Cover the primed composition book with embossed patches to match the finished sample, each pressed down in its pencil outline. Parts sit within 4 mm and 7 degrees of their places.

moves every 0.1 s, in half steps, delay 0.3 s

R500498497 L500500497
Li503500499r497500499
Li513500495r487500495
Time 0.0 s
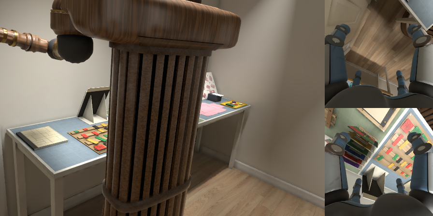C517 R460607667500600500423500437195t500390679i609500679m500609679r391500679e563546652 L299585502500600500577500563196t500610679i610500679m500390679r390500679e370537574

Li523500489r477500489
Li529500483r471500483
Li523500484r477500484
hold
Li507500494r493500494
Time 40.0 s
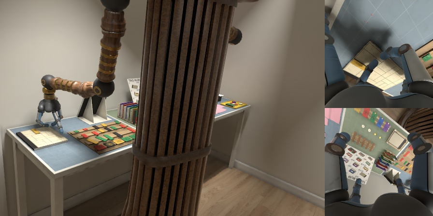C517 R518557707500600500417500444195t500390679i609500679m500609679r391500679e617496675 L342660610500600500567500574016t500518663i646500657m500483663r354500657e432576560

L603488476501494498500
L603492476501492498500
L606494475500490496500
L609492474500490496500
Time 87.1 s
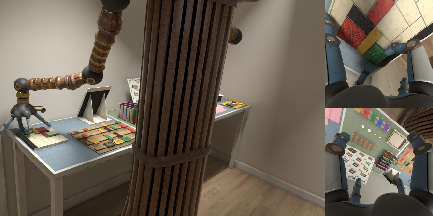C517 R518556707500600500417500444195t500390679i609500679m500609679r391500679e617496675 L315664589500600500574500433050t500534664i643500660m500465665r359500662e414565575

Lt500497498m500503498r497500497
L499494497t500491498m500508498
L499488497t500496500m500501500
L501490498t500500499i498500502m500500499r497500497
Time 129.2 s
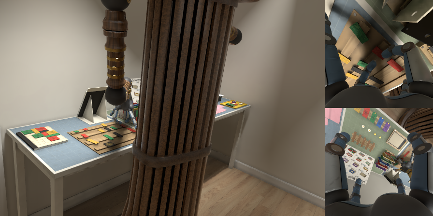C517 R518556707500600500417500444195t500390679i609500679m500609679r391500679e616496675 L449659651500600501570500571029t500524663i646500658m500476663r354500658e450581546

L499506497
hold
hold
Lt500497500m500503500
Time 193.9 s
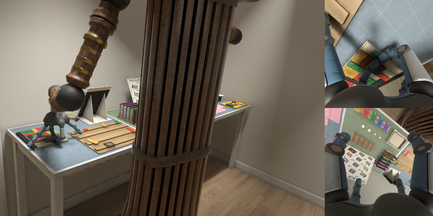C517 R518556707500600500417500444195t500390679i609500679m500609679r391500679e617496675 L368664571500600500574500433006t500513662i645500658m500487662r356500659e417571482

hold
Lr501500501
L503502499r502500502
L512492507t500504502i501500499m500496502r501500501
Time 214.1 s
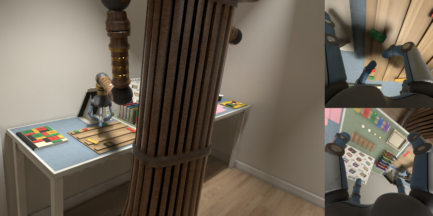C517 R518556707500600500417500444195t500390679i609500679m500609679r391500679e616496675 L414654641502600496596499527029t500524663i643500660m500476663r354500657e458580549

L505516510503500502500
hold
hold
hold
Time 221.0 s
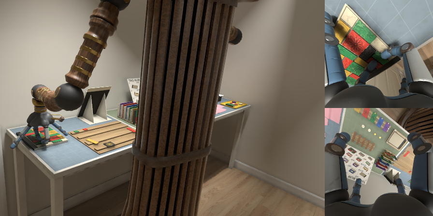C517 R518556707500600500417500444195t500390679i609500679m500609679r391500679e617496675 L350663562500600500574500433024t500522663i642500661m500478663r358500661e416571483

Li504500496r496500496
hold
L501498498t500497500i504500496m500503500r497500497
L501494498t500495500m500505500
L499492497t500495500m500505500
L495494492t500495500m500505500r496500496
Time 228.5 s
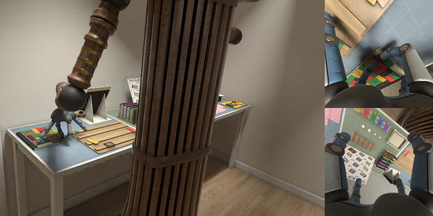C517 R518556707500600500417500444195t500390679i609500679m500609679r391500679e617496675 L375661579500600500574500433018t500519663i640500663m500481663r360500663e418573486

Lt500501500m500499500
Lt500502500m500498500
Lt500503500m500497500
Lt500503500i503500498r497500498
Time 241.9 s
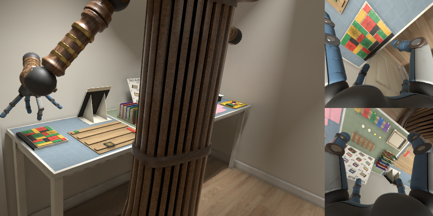C517 R518556707500600500417500444195t500390679i609500679m500609679r391500679e617496675 L341623565500600501574500433100t500559679i643500660m500440678r354500657e393556474

hold
hold
hold
hold
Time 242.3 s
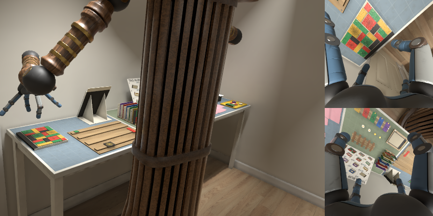C517 R518556707500600500417500444195t500390679i609500679m500609679r391500679e617496675 L340622565500600501574500433100t500559679i643500660m500440678r354500657e392556474

hold
hold
hold
hold
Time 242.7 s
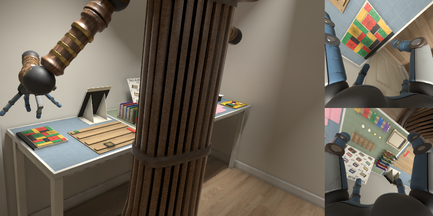C517 R518556707500600500417500444195t500390679i609500679m500609679r391500679e617496675 L340622565500600501574500433100t500559679i643500660m500440679r354500657e392556474

hold
hold
hold
hold
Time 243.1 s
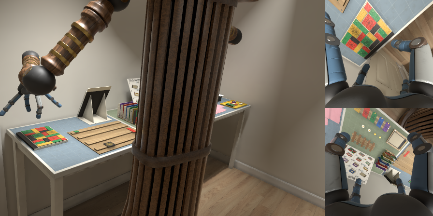C517 R518556707500600500417500444195t500390679i609500679m500609679r391500679e617496675 L340622565500600501574500433100t500559679i643500660m500440679r354500657e392556474

done
